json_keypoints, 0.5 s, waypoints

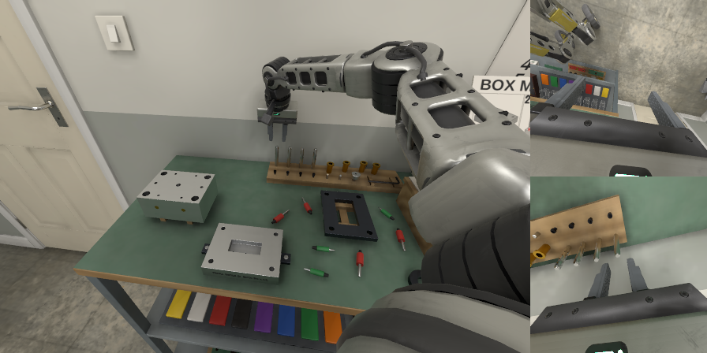R 572 -491 132, 20 -22 -96, 74 68 0, 30. L 335 260 223, 0 0 -100, 72 69 0, 110. Base. Head -40 36. Camera 107 -56 441, 62 -51 -59, -64 -77 0
{"right": {"points": [548.6, -465.1, 246.7, 554.0, -508.4, 132.1, 590.9, -474.4, 132.0]}, "left": {"points": [335.1, 259.9, 342.8, 382.0, 304.7, 222.7, 288.6, 214.4, 222.8]}, "base": [0.0, 0.0, 0.000], "head": [-0.690, 0.634]}

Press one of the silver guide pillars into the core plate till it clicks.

{"right": {"points": [550.1, -464.7, 222.2, 555.9, -508.0, 107.7, 592.5, -473.7, 107.6]}, "left": {"points": [335.2, 259.9, 342.7, 382.1, 304.8, 222.7, 288.6, 214.4, 222.8]}, "base": [-0.1, 0.0, 0.000]}
